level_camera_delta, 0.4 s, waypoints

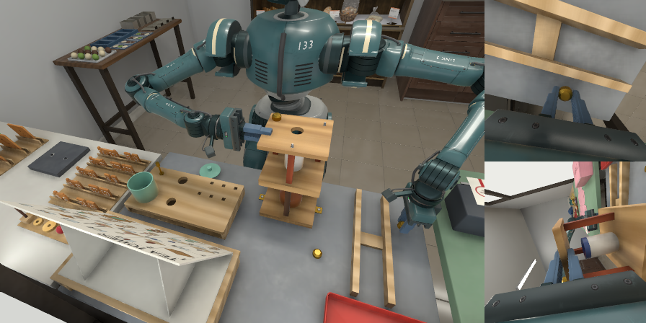R 36 401 512, 94 0 -33, 0 100 0, 12. L 418 657 386, -1 100 0, 29 1 96, 25. Base. Camera 1418, -5 69 72, 100 7 0

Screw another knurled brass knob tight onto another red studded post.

R500501501501500500488 L440410510500441499489 B500500500
